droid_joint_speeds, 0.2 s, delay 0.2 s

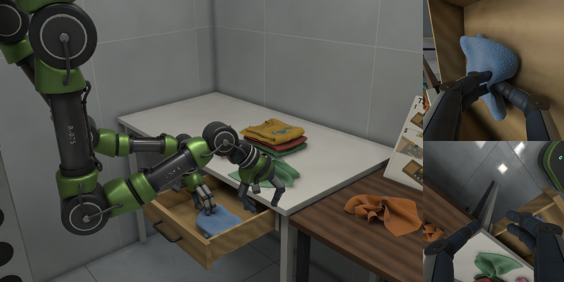R joints 17 -9 122 -10 -64 -154, 485 -345 892, 24 6 -97, -76 63 -15, 40, tips 0 -29 146, 12 28 147, -12 28 147. L joints -19 15 64 6 -77 -72, 518 -42 709, 0 -72 -70, 0 70 -72, 1, tips 0 8 142, 12 -9 145, -12 -11 146. Torso joints 630. Base. Camera -183 -1054 1479, 54 75 -38, 80 -60 -5

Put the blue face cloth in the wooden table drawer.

[-0.37, -0.11, -0.04, -0.22, 0.16, 0.12, 0.62, 0.000, -0.014, 0.000, 0.000, 0.007, 0.000, 0.000, 0.006, 0.000, 0.01, 0.05, -0.07, 0.00, 0.02, -0.01, 1.00, 0.000, 0.000, 0.000, 0.000, 0.000, 0.000, 0.000, 0.000, 0.000, 0.000, 0.000, 0.000, 0.00]
